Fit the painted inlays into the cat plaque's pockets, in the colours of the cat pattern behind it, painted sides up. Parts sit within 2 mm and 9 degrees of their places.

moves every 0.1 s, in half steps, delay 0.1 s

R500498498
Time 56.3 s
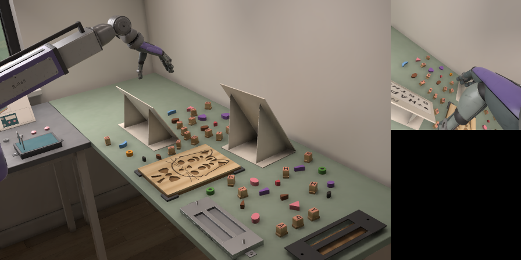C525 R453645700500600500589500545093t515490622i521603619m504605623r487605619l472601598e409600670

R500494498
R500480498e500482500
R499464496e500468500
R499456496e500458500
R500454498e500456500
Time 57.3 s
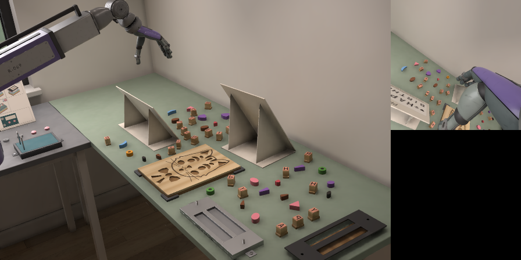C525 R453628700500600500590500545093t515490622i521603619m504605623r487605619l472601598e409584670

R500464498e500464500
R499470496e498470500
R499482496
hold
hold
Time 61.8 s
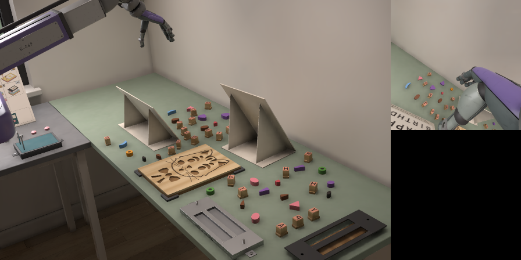C525 R455623728500600500589500545093t515490622i521603619m504605623r487605619l472601598e411578699

hold
hold
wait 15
R508494490500510498500t500503500i500497501m500497500r500497500l500498501
R517488479501524496500t500506500i500494502m500493500r500494500l500496502
R529480468500542494500t500509500i500492503m500491500r500491500l500494503
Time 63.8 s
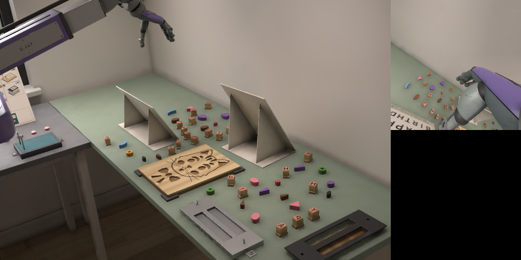C525 R456622727501600500592499540093t515492622i521602620m504603623r487603620l472600599e411578699

R539474459499556494500t500510500i500491502m500490500r500490500l500494503
R550470452498566492500t500511500i500490502m500489500r500489500
R555468447496572491500t500511500i500490501m500489500r500489500l501495502
R556466445493576489500t500510500i500491501m500489500r500489500l501494503
R559464446491578490500t500508500i500490500m500489500r500489500l500494502
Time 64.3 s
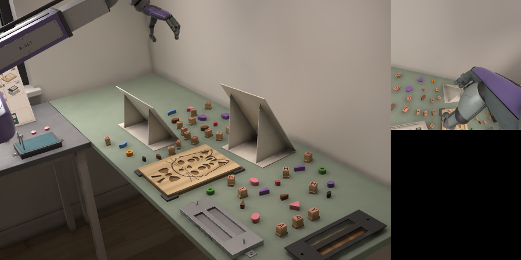C525 R468615715506600497599494486064t515508622i521587623m504587623r487587620l472592603e418573705

R559464446492576492500t500506500m500489500r500490500l500493502
R557466447490576492500t500505500i500495500m500495500r500496500l500492502
R557468447490574494500t500505500i500495500m500496500r500496500
R554470451489570497500t500502500i500499500m500499500l500495501
R547472457491560498500t501507498i500493499m500495499l500495501
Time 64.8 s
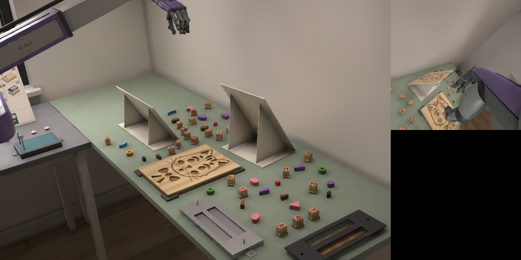C525 R483607702506599485568485428043t515518622i521576623m504575623r487576620l472581606e441568714

R539476465491548498500t500497500i500499500m500499500
R526484473494534500500t500499500i500499500
R516488482496524499500t499500500
R508492490t501519496i499492499m500496499
R501496496498504500500t500501500i500500501m500501500
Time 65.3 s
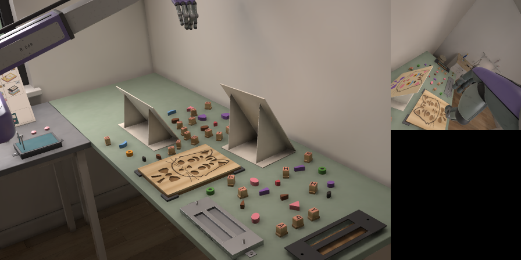C525 R491603695501598479539480410039t515520622i521574623m504573623r488574620l472577607e455565717

Rt500498501i500502500
hold
Ri500501500
hold
R499498496
R499496494
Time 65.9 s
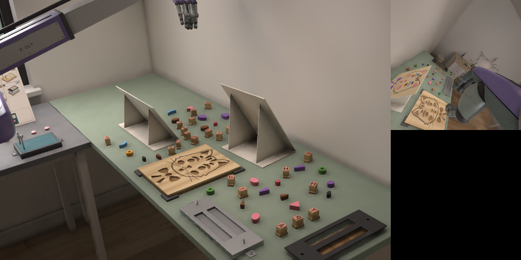C525 R491603695500598478538480410038t515522622i521574623m504574623r488574620l472577607e455565717

hold
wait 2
Rl501498500
Rt500496501i500505500m500497499r500499499
Rt500487502i498514500m500487495r500489496l501494501
Rt500477501i496523497m501474484r501475486l503482497
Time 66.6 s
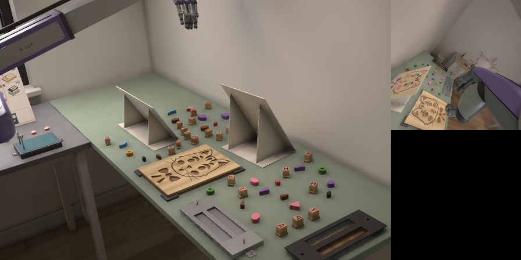C525 R491603694500598478538480410040t515519623i521577623m504572622r488573619l473575607e455565717

Rt500474499i495523495m502468469r503465471l507464482
Rt500481498m502477471r503470466l507465467
Rm501490485r503483474l505479469
Rm501497493r501494487l502494483
Rm500499496r500499495l502499496
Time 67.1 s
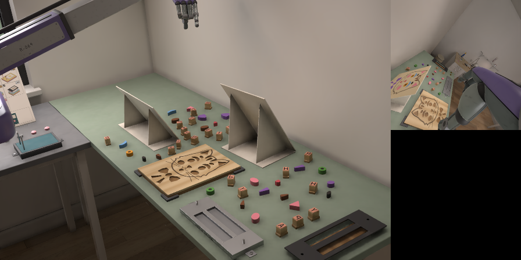C525 R491603694500598478538480410064t515491622i516602619m506537590r491532581l480533576e455565717

R497500497502498500500t500501500i500499501m500499497r500500498l502499496
R490510492502488500500t500505500i500495501
R480522486502474500500t500509500i500492502
R467538477502454500500t500510500i500491502
R459554467504438499500t500511500i500495502
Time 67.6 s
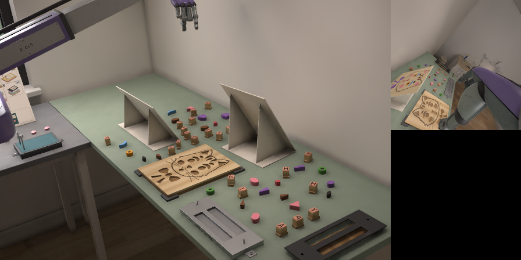C525 R488606693503598479550481416054t515497622i516596620m506536587r491532579l482532571e446569711

R451564461504428501500t500511500i500496501
R449570459506422500500t500511500i499495501
R449572459506418500500t500509500i499492501
R449572459506418500500t500506500i500492501
R449572459504420501500t500505500i500491501
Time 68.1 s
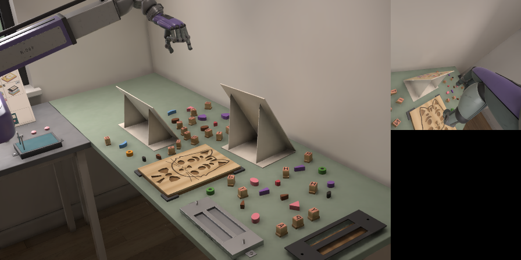C525 R477624684513599489592484465034t515512622i515587622m506536587r491532579l482532571e419586682

R448572457505420503500t500504500i500491501
R448572457505418505500t500504500i500494500
R450572457505418505500t500505500
R452570458503418503500t500504500i500496500
R453572460503418503500t501505498i501495500m500500498r500499498l501500499
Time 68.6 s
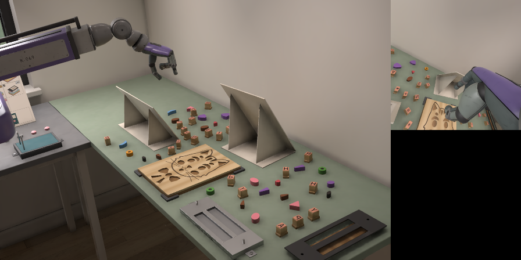C525 R463643674513599501593487536022t515519622i515577623m506536587r491532579l482532571e408601652

R453572460503420505500t500495500i500497500m500501500r500500499l501500500
R453572460501420506500t500497500m500500501
R453572460500418506500t500499500i500499499m500500501
R453572462500416506500t500503500i499500500
R453572462500416506500
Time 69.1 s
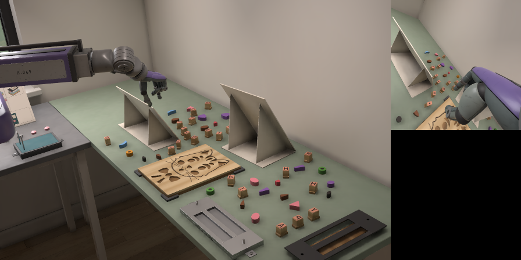C525 R451662665506600508546490588020t515519622i516572623m506537587r491532578l482532570e415616633

R453574462498418507500i500501500
R454572464496420507500
R456568466495422505500
R462558470497432505500
R467548475497444503500
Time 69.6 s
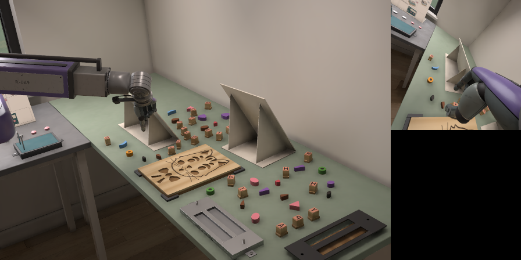C525 R439681656497600506477493597019t515521622i515573623m506537587r491532578l482532570e426630628

R477534481497460503500
R484522487497474503500
R492512494499486502500
hold
hold
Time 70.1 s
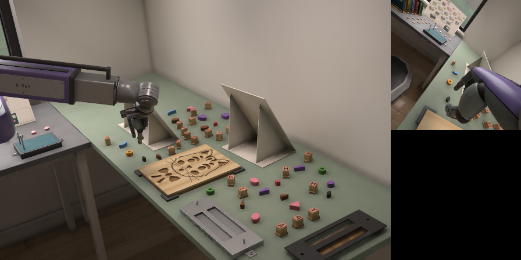C525 R434688652495600504452494588019t515521622i515573623m506537587r491532578l482532570e429635629

hold
hold
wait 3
R503502505500512498500t500503500i500497500
R507506513498526499500t500505500i500495500
R513512519498544499500
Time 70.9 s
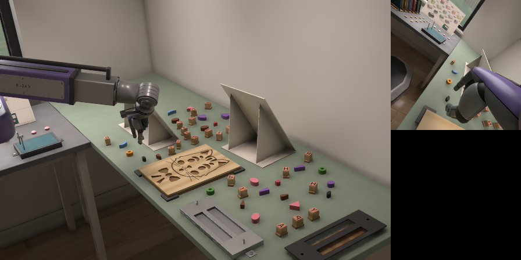C525 R435689654495600503460495592015t515523622i515571623m506536587r491532578l482532570e428635629

R518518524500560498500t500504499i500495499
R522522530500572498500t501516495i502482496m500499497r500499497l501500498
R525524533497578497500t500501500i500501500m500500499r500499500l500500501
R528524536497582497500t501506499i501494499m500499499r500499498l500500499
R526524537497582497500t501513495i502486495m500498496r500499496l501500497
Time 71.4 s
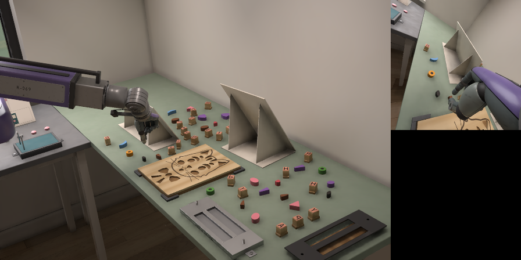C525 R442695662498600503522498598002t516532620i516562622m506536586r491531578l482532570e416639633

R525526535497580497500t499495502i499506501m500500501r500500501l500501501
R522528531497574497500r500501502
R519534528497564497500l500501502
R516536521497550497500l501500501
R509534512500530498500
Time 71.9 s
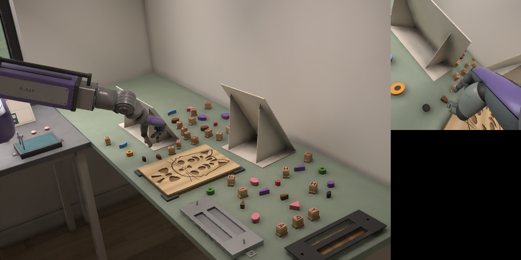C525 R448703669499600500574500567009t515528622i515568623m506536586r492532578l482532570e406645645

R503528505500512498500
R500516500
hold
hold
hold
R500518500500502500500
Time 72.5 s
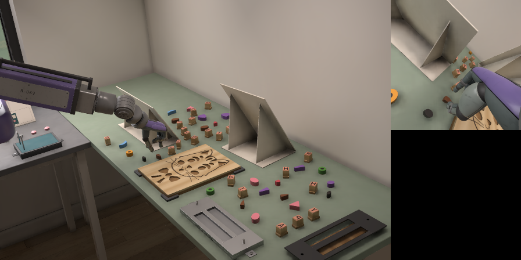C525 R448707670500600500578500563010t515527622i515568623m506536586r492532578l482532570e406648646

R500534498
R500538498
R500532498
R500520500
R500506500
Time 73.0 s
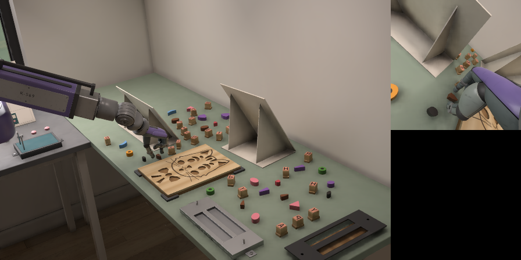C525 R448715670500600500578500562010t515527622i515568623m506536586r492532578l482532570e406655646

hold
hold
Rt500505500i500495500
Rt501507499i501494499
Ri501494499
Rt500505500i500498500
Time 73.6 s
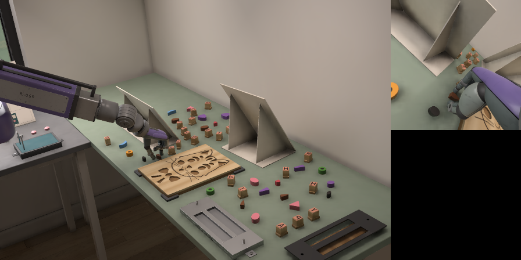C525 R448716670500600500578500562003t515532622i516563622m506536586r492532578l482532570e406655647

Ri500498500
Rt500503500i501496499
Rt500503499i500499500
Rt501509497i501495499m500499498r500499497l500500499
Rt501513496i501491498m500498496r500499496l501499496
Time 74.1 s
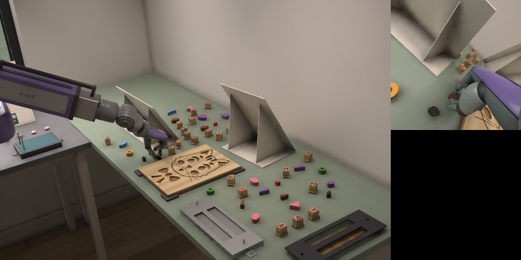C525 R448716670500600500578500562000t515536622i516561622m506536586r492532578l482532570e406655647

Rt501511496i502489497m500498496r500499496l502499496
Rt501512496i502488497m500498496r500499496l502500496
Rm500498496r500499496l502500496
Rm501499496r500499496l501499496
Rm501499496r500499496l501499496
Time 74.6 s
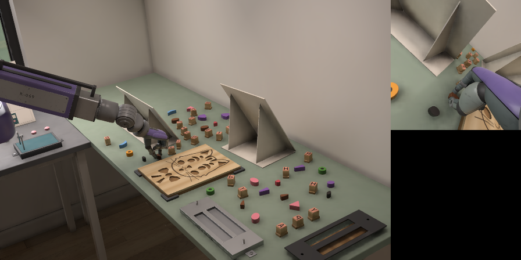C525 R448716670500600500578500562000t515537622i517559622m506533581r492530573l484531564e406655647

Ri501490497m500499496r500499496l500499496
R500490498t501511496i500492498m500499496r500499496
R500472498t501510496i500493498m500499496r500499496l500500498
R501450496500510500500t502510497m500499496r500499496
R504428491500524500500i501492498m500500496r500500496l500501499
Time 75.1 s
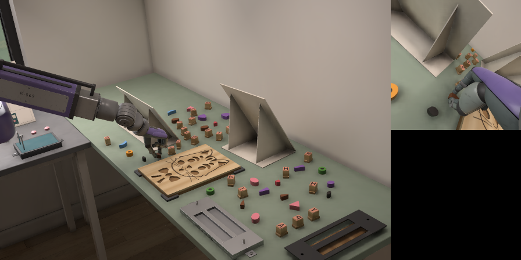C525 R448712670500600500579500562000t515537622i516560622m507532575r492528567l483530558e405650647

R510428481500542500500t502511496i502489497
R515448471498562500500t502512496i502488497m500501498
R520472464498576500500m500500498r500501497
R521486462498582499500l501500500
R522494464498584499500i501490497m500500499
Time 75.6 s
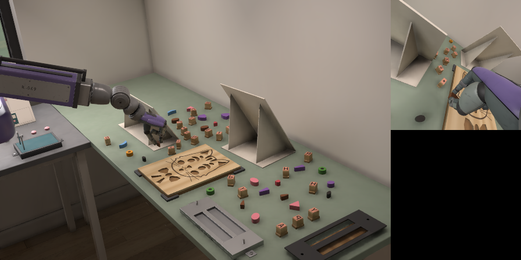C525 R452699663499600500599501516000t515537622i516559622m507532571r492529564l483531557e402640651

R522498464498582499500t501510496i501493498
R522500466496576499500t501508497i501495499m500500501r499500499l500500502
R519500468496568499500t501507498i501497499m500501504r499500501l500500504
R515500476498556500500t501506498i500498499m500501505r499500503l500500505
R510500481498540500500t501507498i500496499m500501505r500501503l501500505
